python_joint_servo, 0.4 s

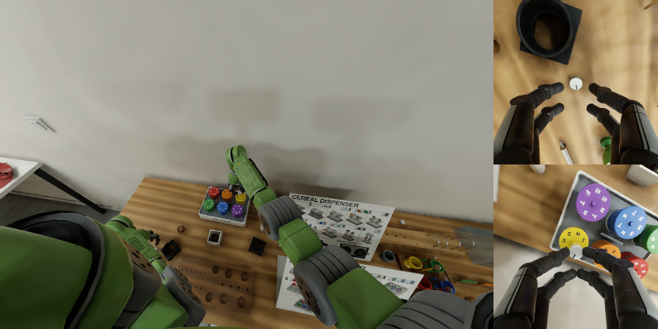R joints -35 37 24 27 147 106 67, 550 127 141, 0 0 -100, -41 91 0, 17, tips 18 -16 147, 18 17 147, -18 8 143, -18 -6 143. L joints 64 -18 36 73 145 110 64, 231 501 32, 0 -1 -100, -96 28 0, 37, tips 19 27 146, 18 -26 146, -18 -26 146, -18 26 146. Torso joints 821. Base. Camera 109 15 884, 63 10 -77, 16 -99 0
right.servo_j([-0.603, 0.644, 0.413, 0.474, 2.558, 1.851, 1.167])
right.gripper.move(0.017)
right.move_thumb(0.018, -0.016, 0.147)
right.move_index(0.018, 0.017, 0.147)
right.move_middle(-0.018, 0.008, 0.143)
right.move_ring(-0.018, -0.006, 0.143)
left.servo_j([1.117, -0.321, 0.631, 1.267, 2.525, 1.925, 1.113])
left.gripper.move(0.037)
left.move_thumb(0.019, 0.027, 0.146)
left.move_index(0.018, -0.026, 0.146)
left.move_middle(-0.018, -0.026, 0.146)
left.move_ring(-0.018, 0.026, 0.146)
torso.move(0.821)
base.move(0.000, 0.000, 0.000)

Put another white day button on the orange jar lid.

right.gripper.move(0.002)
right.move_thumb(0.018, -0.009, 0.144)
right.move_index(0.018, 0.007, 0.143)
right.move_middle(-0.018, 0.007, 0.143)
left.servo_j([1.112, -0.295, 0.583, 1.241, 2.557, 1.849, 1.154])
left.gripper.move(0.033)
left.move_thumb(0.019, 0.024, 0.146)
left.move_index(0.018, -0.024, 0.146)
left.move_middle(-0.018, -0.025, 0.146)
left.move_ring(-0.018, 0.024, 0.146)
